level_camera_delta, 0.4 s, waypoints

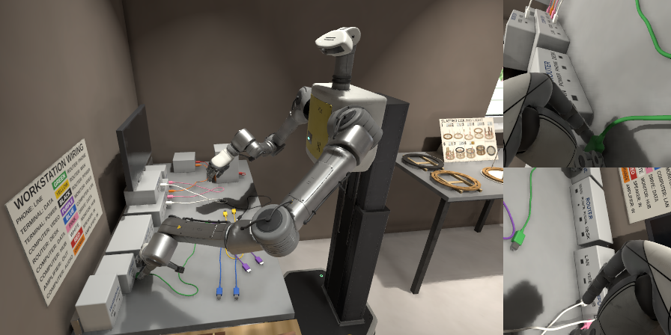R -166 609 1195, -37 87 33, -67 0 -74, 18, tips 15 26 134, 17 75 135, 7 47 80, -11 44 71. L -365 739 731, -54 84 -8, 14 0 -99, 4, tips 16 -37 134, 17 -65 135, 7 -49 68, -11 -47 60. Base. Camera 776, 1 42 91, 100 -1 0

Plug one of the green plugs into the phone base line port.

R500500500500500500501t500499500i500500500m500500500r500500499 L488499498500500500496t509460479i509541476m500500500r500500500 B500500500
